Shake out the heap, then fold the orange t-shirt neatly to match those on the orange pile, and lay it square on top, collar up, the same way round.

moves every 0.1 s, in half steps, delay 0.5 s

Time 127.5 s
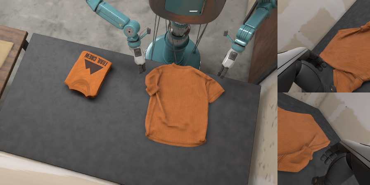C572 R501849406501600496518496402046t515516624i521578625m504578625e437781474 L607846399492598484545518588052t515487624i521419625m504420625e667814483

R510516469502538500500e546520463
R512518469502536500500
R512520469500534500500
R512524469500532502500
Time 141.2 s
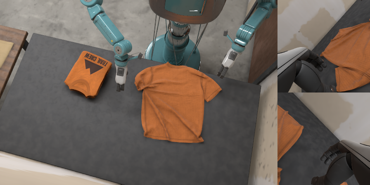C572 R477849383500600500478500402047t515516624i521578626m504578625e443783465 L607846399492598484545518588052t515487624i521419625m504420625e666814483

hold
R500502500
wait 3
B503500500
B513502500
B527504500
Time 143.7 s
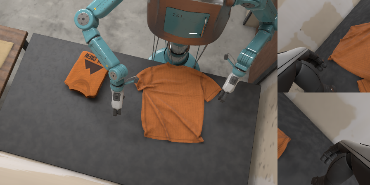C572 R474849350501600500479500402047t515516624i521578626m504578625e439782434 L605846367492598484545518588052t515487624i521419625m504420625e664814451

R534474476500510500500 L473476450504482498500i500493500
R542468470500514500500 L466472438506478498500
R548464467500514500500 L462468432508476498500
R548464467500514500500 L464466432508476498500
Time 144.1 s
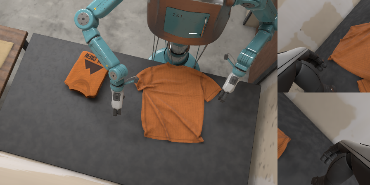C572 R474849350501600500479500402047t515516624i521578626m504578625e439782434 L605846367492598484545518588052t515487624i521419625m504420625e664814451

R548464467500514500500 L464466434506474498500
R548464467500516502500 L462466434506474500500
R548464469500514502500e547486453 L462466432506476500500
R546464467500514500500e547482457 L462468432506476498500
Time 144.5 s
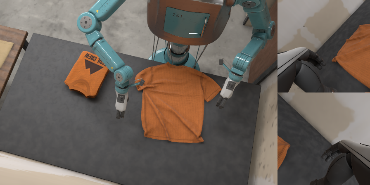C572 R480844346501600500473500404066t515507624i521587626m504588625e444782428 L600842357495599487534514593067t515494624i521412626m504412625e654820440

R546464467500514500500 L462468434506476498500
R546464469500514500500 L464468436506476498500
R542468472500512500500 L469472442506478498500e454460435
R535476478500510500500 L475476452504482500500e473458442
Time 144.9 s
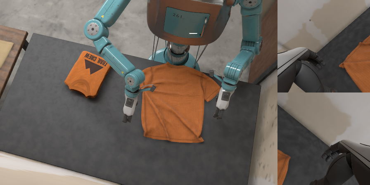C572 R490836339500600500462500407067t515506624i521588626m504588625e453781418 L592835343497600492515508598067t515494624i521412626m504412625e638822421

R525480483498508500500 L480482465502486500500e485466457
R517486489498506500500 L485488475502490500500e490474471
R508492494 L493492488
hold
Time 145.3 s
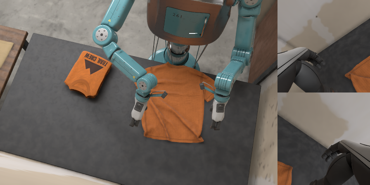C572 R500828332500600500453500412067t515506624i521588626m504588625e463778409 L584828329499600497498503600067t515494624i521412626m504412625e622816404

L500500500
hold
R500502500 L500502500
R500510498e506520500 L500510500e496512502
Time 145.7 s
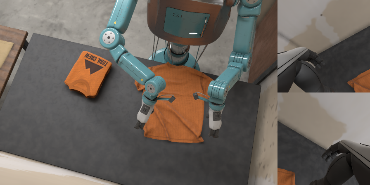C572 R506824328500600500447500415067t515506624i521588626m504588625e471776405 L579824321500600500486500599067t515494624i521412626m504412625e618809394

R500522498e510548503 L500522500e490528503
R500538500502500500500e510570503 L500536500e486544505
R500548500e510580505 L500548498e486552505
R500554500e512582505 L500554498e488556505
R500552500e510576503 L500552500e488554503
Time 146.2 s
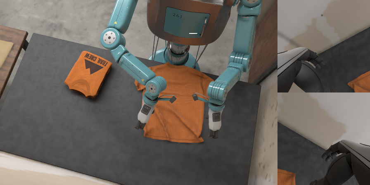C572 R506823328500600500447500415067t515506624i521588626m504588625e471776405 L579823320500600500486500599067t515494624i521412626m504412625e618808394

R500546500e506566500 L500546502e490550501
R500540500e506562500 L500540500e492548500
R500540500e506560498 L500538500e490546497
R500542500e506560498 L500540500e490548497
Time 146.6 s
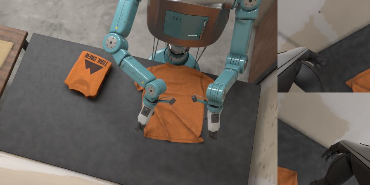C572 R506831328500600501447501415067t515506624i521588626m504588625e473789405 L579831320500600500486500599067t515494624i521412626m504412625e615817395

R500540498e506562498 L500542500e490548497
R500540500e508564498 L500540500e490548497
R502540500e510566501 L500540500e488548499
R500536500e512566501 L500538500e486548499
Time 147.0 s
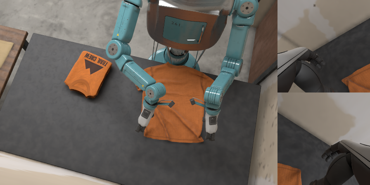C572 R506842328500600501447501415067t515506624i521588626m504588625e475807406 L579842320500600500486500599067t515494624i521412626m504412625e613830396

R500530502e514564499 L500530500e486546495
Re516550499 L500514502e486532495
Le488512499
hold
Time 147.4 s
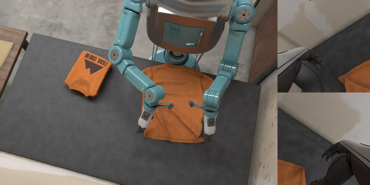C572 R507851327500600500447500415067t515506624i521588626m504588625e477821406 L579851320500600500486500599067t515494624i521412626m504412625e611841396

hold
hold
hold
R502512498500498500500t500504500i500496500m500496500 L500512496502496500500t500496500i500504500m500505500
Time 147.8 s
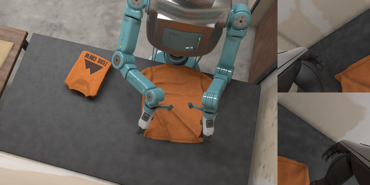C572 R506856328500600501447501415067t515506624i521588626m504588625e479831406 L579856320500600500486500599067t515494624i521412626m504412625e609848395

R504524494t500510500i500495500m500497500 L500524492502490500500e506500496
R507538490502496498500t500503500i500499500m500498500 L501536488504484500500t500498500i500500499m500501500e512498493
R509546487504494498500t500505500i500497500m500498500 L503544486504478502500t500491500i500504500m500502500e514496493
R507546488504492498500t500498500i500499500 L501544488504476502500t500499500i500502500m500501500e510494493
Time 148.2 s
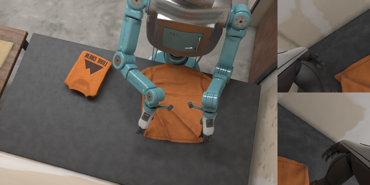C572 R507856328500600500447500415067t515506624i521588626m504588625e479831406 L579856320500600500486500599067t515494624i521412626m504412625e608848396

R507544490504492496500i500499500 L501544490504476502500t500494500i500505501m500503500e509492490
R504542492504494496500 L502542492506476500500t500503500i500500501m500501500e507492488
R504538494504494498500 L502540494506478500500i500499500e507492488
R502536498502496498500 L500536496502486502500t500503500m500499500e513494491
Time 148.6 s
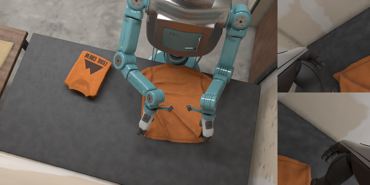C572 R508862326501600501449502414058t515512624i521584626m504585625e481832406 L579862318500600502477498597061t515491624i521414625m504415625e610847394

R500532500 L500532498500494502500e518496495
R500528500 L500528500e516498497
R500524500 L500524500e512500499
R498520500 L500518500e510500499
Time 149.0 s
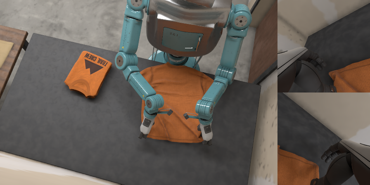C572 R509870324502600505453505412057t515511624i521583626m504584625e482833406 L579870317498600505462494592054t515487624i521418626m504417625e611846393

R498514500 L500514500e510498497
R500508500 L500510500e510496495
R500506500 L500506500e510496495
R500506500 L500504500
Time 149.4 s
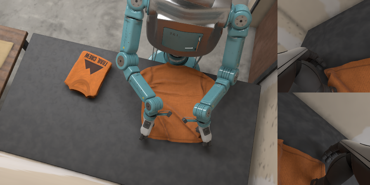C572 R509877324503600506455507411058t515511624i521583626m504584625e483834407 L579877316497600506456493589058t515490624i521416625m504417625e614845391

hold
hold
hold
R500506500t500505500i500495500m500495500 Lt500495500i500505500m500505500
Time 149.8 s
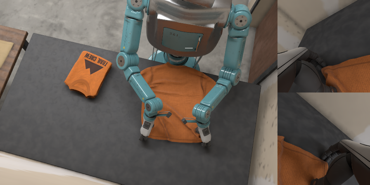C572 R509880324503600506455506411058t515511624i521583626m504584625e483835408 L579880316497600506456493590058t515490624i521416625m504417625e616845391

L500506500
Rm500495500 Lt500495500i500505500m500505500
Rt500504500i500495500m500495500 Lt500496500i500505500m500505500
Rt500504500i500495500m500495500 Lt500496500m500505500
Rt500504500i500495500m500495500 Lt500496500i500505500m500505500
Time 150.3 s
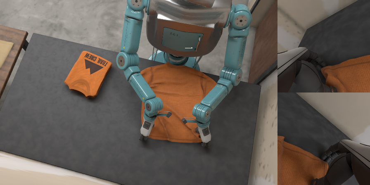C572 R509880324503600505455506411057t515511624i521583626m504583625e483835408 L579880316497600506456493590058t515490624i521416625m504417625e617844390

Rt500504500i500495500m500495500 Lt500496500i500505500m500505500
Rt500504500i500495500m500495500 Lt500496500i500505500m500505500
Rt500504500i500494500m500495500 Lt500496500i500505500m500505500
Rt500504500i500494500m500495500 Lt500496500i500505500m500505500
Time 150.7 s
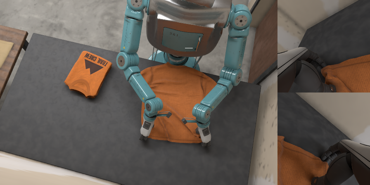C572 R509880324503600505455506411047t515516625i521580626m504577625e483835408 L579880316497600505456494590047t515484624i521421625m504423625e617844390

Rt499504500i500494500m500495500 Lt500496500i500506500m500505500
Rt499505500i500494500m500495500 Lt500496500i500506500m500505500
Rt500505500i500494500m500495500 Lt500495500i500506500m500505500
Rt500505500i500493500m500495500 Lt500495500i500506500m500505500
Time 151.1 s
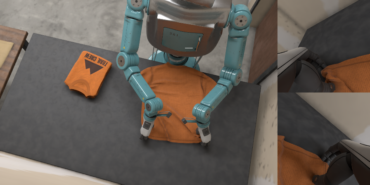C572 R509880324503600505455506411038t516520625i521576626m504570625e483835408 L579880316497600505456494590038t515480624i521425626m504429625e617844390

R500506502t500505500i500493500m500495500 Lt500495500i500506500m500505500
Rt500505500i500493500m500495500 Lt500495500i500506500m500505500
Rt500505500i500493500m500495500 Lt500495500i500507500m500505500
Rt500506500i500493500m500495500 Lt500495500i500507500m500505500
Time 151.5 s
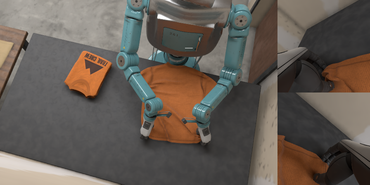C572 R509880324503600505455506411027t515525625i521570626m504565625e483835408 L579880316497600505456494590028t515476625i521430626m504435625e617844390

Rt500506500i500492500m500495500 Lt500494500i500507500m500505500
Rt500506499i500492499m500494499 Lt500494500i500507500m500506500
Rt500507500i500491499m500494500 Lt499493499i500507499m500506499
Rt500507499i500492498m500494499 Lt499493499i500508499m500506499
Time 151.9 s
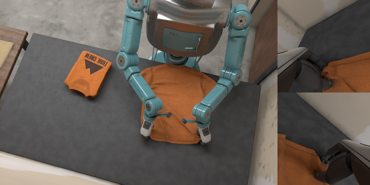C572 R509880324503600505455506411014t515531625i521562626m504558626e483835408 L579880316497600506456494590016t516470625i521437626m504442625e617844390

Rt500502499i500492498m500494499 Lt500492499i500508498m500506499
Rt500509497m500495498 Lt500497499i500508498
Rt501517495i499491497m500494497 Lt500492498i499506498m500503499
Rt501523493i498488495m501493496 Lt501484495i499510496m501505497
